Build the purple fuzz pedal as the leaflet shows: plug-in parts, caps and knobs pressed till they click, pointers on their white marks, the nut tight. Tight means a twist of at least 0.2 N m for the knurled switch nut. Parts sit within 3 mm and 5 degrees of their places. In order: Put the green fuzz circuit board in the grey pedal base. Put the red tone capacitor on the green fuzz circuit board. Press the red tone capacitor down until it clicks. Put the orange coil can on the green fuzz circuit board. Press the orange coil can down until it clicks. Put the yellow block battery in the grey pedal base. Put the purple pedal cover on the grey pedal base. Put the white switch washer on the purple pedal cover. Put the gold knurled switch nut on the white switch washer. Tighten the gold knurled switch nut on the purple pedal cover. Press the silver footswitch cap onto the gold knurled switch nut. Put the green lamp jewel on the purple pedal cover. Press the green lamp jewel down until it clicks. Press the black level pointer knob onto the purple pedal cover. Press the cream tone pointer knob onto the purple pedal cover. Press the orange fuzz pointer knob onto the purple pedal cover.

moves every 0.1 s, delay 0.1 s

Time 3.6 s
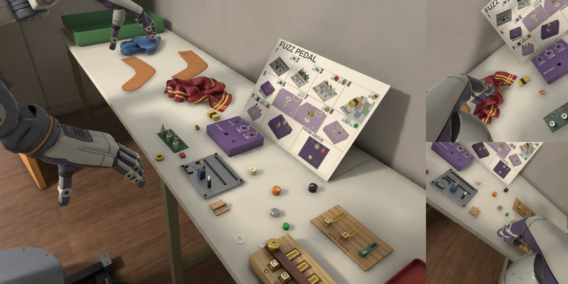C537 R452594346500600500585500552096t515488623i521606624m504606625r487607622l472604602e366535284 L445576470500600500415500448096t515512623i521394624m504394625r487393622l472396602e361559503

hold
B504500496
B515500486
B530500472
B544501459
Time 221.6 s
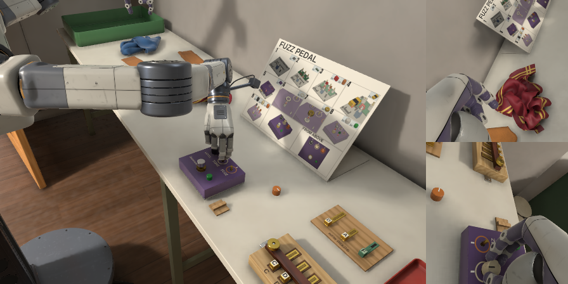C537 R508638425499600498506498400013t515532624i524558625m506561625r490543556l478541551e478566380 L436575547501600499401501515036t515488625i514418625m506456574r490460566l478461560e343568563

R500505500
R500503500
hold
hold
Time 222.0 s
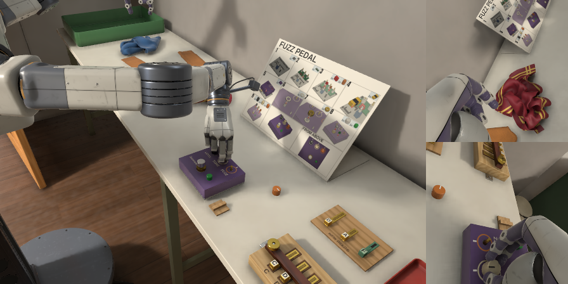C537 R508640425499600498506498400013t515532624i524558625m506561625r490543556l478541551e478566380 L436575547501600499401501515036t515488625i514418625m506456574r490460566l478461560e343568563

R500501500
R500503500500501500500
R500505500500502500500
R500506500
R500508500
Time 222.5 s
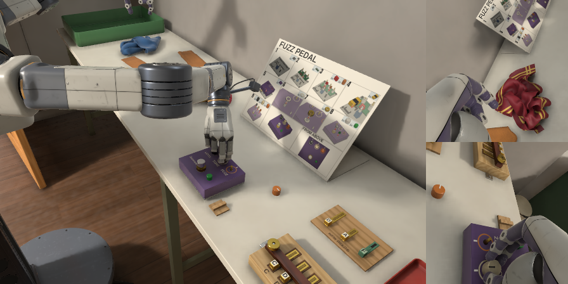C537 R508640425499600498504498400013t515532624i524558625m506561625r490543556l478541551e478567380 L436575547501600499401501515036t515488625i514418625m506456574r490460566l478461560e343568563

R500510500
R500511500
R500511499
R500513499
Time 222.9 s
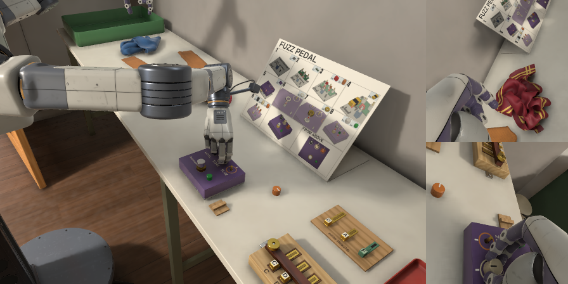C537 R508642425500600498504498400012t515532624i524558625m506560625r490543556l478541551e478568380 L436575547501600499401501515036t515488625i514418625m506456574r490460566l478461560e343568563

hold
hold
R501501500
hold
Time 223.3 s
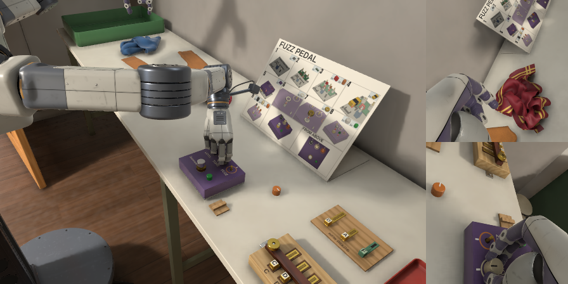C537 R508642425500600498504498400011t514532624i524557625m505560625r490543556l478541551e478568380 L435575547501600499401501515036t515488625i514418625m506456574r490460566l478461560e343568563

hold
hold
hold
hold
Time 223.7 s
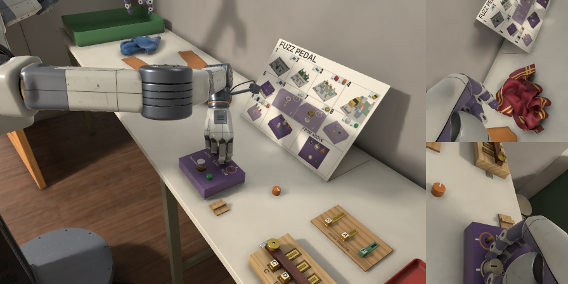C537 R508642425499600498504498400012t514532624i524558625m505560625r490543556l478541551e478568380 L436575547501600499401501515036t515488625i514418625m506456574r490460566l478461560e343568563

R500502499t502514496i499494498m500493497
R500499499t500502500i500499500m500499500
R501488499t500498500i500502500m500502500
R506479496500498500500t500497500i500504500m500504500e499482497
R522481486500492500500t500494500i500509500m500508500r500499501l500499501e498480492
R539492476501486500500t500494500i500510500m500508500r500498504l500499504e497488485
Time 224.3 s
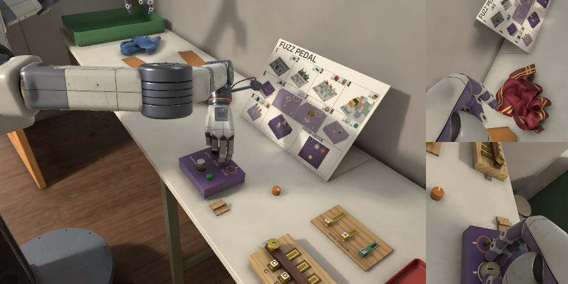C537 R510637424499600498506498400018t514529624i524561625m505563625r490543556l478541551e478562379 L436575547500600499401501515036t515488625i514418625m506456574r490460566l478461560e343568563

R552502468501483500500m501506500l500499503e497498482
R556507466501481499500t501498500r500499507l501499506e498505483
R556512466501481499500
R550516469501482499500r500500504l501499504
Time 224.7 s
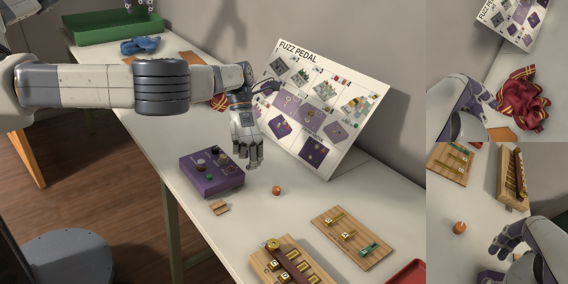C537 R530637411499600499530499405031t515523624i524569625m506571625r490541563l479540557e476564372 L436575547501600499401501515036t515488625i514418625m506456574r490460566l478461560e343568563

R535523479501487499500i500501500r500500502
R520530488500493499500l500500501
R508529496500497499500
R503522499
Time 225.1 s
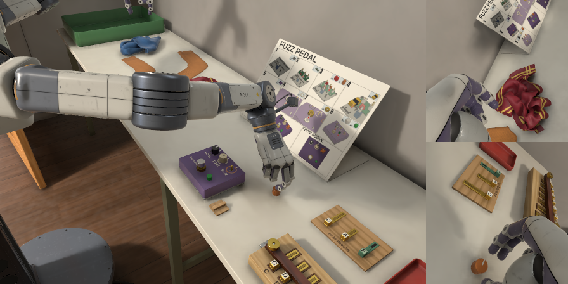C537 R543647403499600500544500410032t515523624i524570625m506571625r490540565l479539560e477569372 L436575547501600499401501515036t515488625i514418625m506456574r490460566l478461560e343568563

R500511500
hold
hold
hold
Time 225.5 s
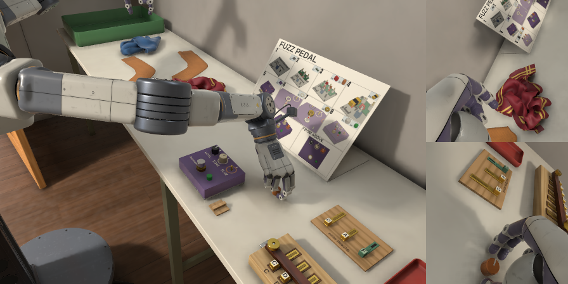C537 R543651403500600500545500411032t515523624i524570625m506571625r490541566l479539560e477571372 L436575547501600499401501515036t515488625i514418625m506456574r490460566l478461560e343568563

hold
R501501500t500505500i500497500m500495500
R502500499
Ri500497500m500495500
Rt500504500i500497501m500495500
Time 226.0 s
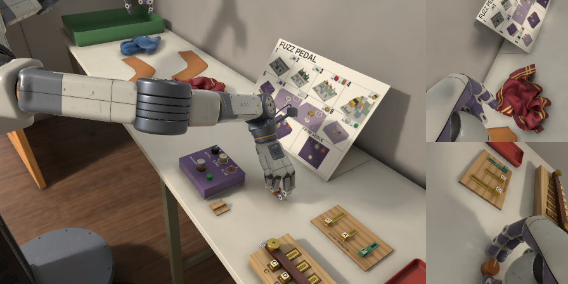C537 R544651403500600500545500410025t515527624i524568625m506566625r490541566l479539560e477571373 L436575547501600499401501515036t515488625i514418625m506456574r490460566l478461560e343568563

Rt500504500i500497500m500495500
Rt500504500i500496500m500495500
Rt500499500i500495500m500499500
hold
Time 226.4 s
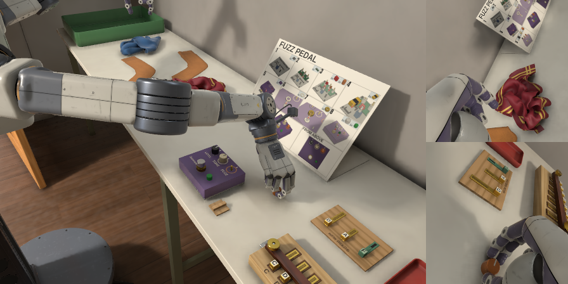C537 R544651403500600500545500410018t515530625i524563625m506562626r490541566l479539560e477571373 L436575547501600499401501515036t515488625i514418625m506456574r490460566l478461560e343568563

Ri500495500
R499499500i500494500
R498490501500497500500t500502500i499499500m500499500
R495480502500492500500t501510498i499497499m500496499r500500499l500500499
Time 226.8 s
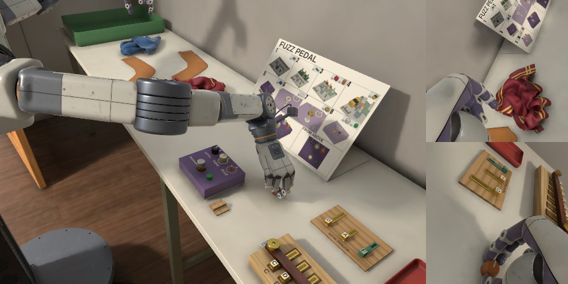C537 R543651403500600500545500411018t515528625i524559626m506562626r490541566l479539560e477571372 L436575547501600499401501515036t515488625i514418625m506456574r490460566l478461560e343568563

R488477504500480500500t501514497i499496498m500494498r500500497l501500497e492481472
R479480506500468500500t501513496i499494497m500494497
R474484508500460500500t501514496i498493497m499493497r500500497l501500497
R472486509500456500500t501516495i498492497m499492496r500500497l500500497
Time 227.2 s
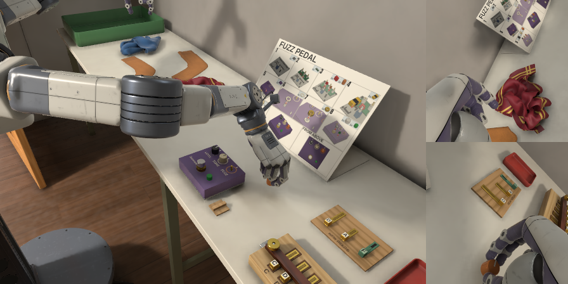C537 R536642405500600500576500435014t515531624i524559625m506561625r490540562l479539557e472564357 L436575547501600499401501515036t515488625i514418625m506456574r490460566l478461560e343568563

R472487509501455500500t502518494i498491497m499491496
R471487509501455500500t502520493i498490497m500490496r500500497l500500498
R472487509500455500500t502522492i498489496m500489495l500501498
R472487509500455500500r499501497l500501498
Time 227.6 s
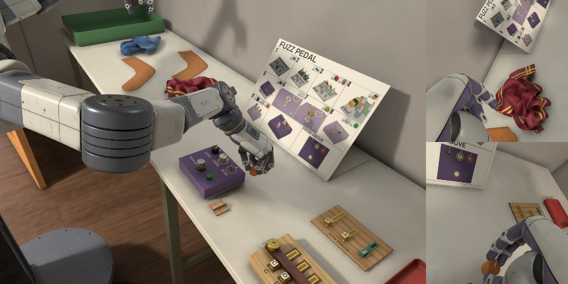C537 R525636409500600500600499493013t515531624i523559625m506560625r491540559l479539554e462565339 L436575547501600499401501515036t515488625i514418625m506456574r490460566l478461560e343568563

R474489508500457501500l500501498
R476491508501461501500
R483501506501471500500r500501499l500501499
R489510503501482500500
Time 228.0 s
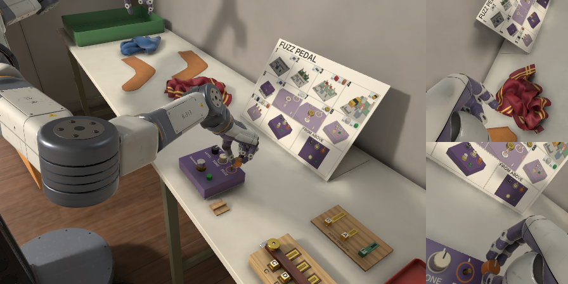C537 R515633412501600500589499545013t515532624i523559625m506560625r490541557l478541552e454568330 L436575547501600499401501515036t515488625i514418625m506456574r490460566l478461560e343568563

R495510501500492501500t502518494i499490497m499491496r500501499l500501499
Rt501515496i499492498m500492497r500501499
Rt501515495i499492497
R501500500501500500500
